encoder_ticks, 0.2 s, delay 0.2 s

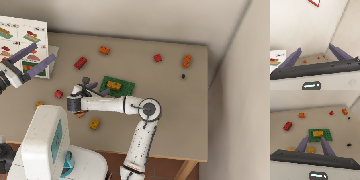R joints 108 8 -96 109 -115 99 113, 495 -12 98, 69 -17 -71, -24 -97 0, 54. L joints 70 51 -5 135 -108 83 60, 438 183 410, 86 -51 -7, -44 -80 41, 128. Torso joints 203. Base. Camera -165 -304 1520, 43 9 -90, 24 -97 2
3281,2138,953,3290,738,3177,3336,54,2847,2623,1990,3581,816,2990,2726,128,203,0,0,2048

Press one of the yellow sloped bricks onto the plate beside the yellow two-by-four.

3339,2016,862,3258,837,3154,3513,54,2846,2624,1992,3581,817,2990,2726,128,203,0,0,2048
